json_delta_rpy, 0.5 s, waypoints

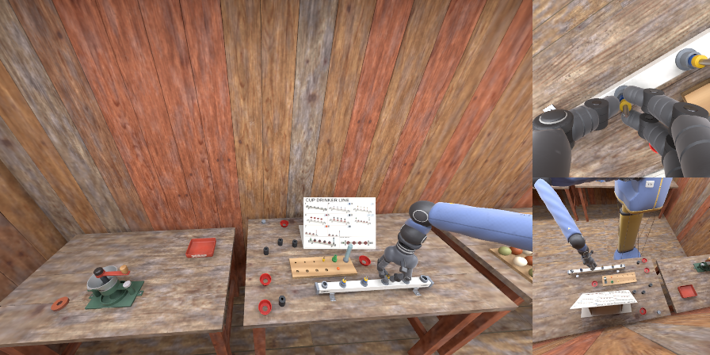R 476 -675 99, -2 2 -100, 71 71 0, 2, tips 0 -13 177, 15 12 178, -15 11 178. Base. Camera 142 -32 882, 85 -20 -49, -23 -97 -1

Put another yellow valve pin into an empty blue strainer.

{"arm": {"position": {"x": -0.1, "y": -0.2, "z": -3.0}, "rotation": {"roll": 0.0, "pitch": -0.1, "yaw": 0.0}, "grip": 0.00, "thumb": {"thumb_x": 0.0, "thumb_y": 1.5, "thumb_z": -0.6}, "index": {"index_x": 0.0, "index_y": -1.0, "index_z": -0.3}, "middle": {"middle_x": 0.0, "middle_y": -0.9, "middle_z": -0.4}}}
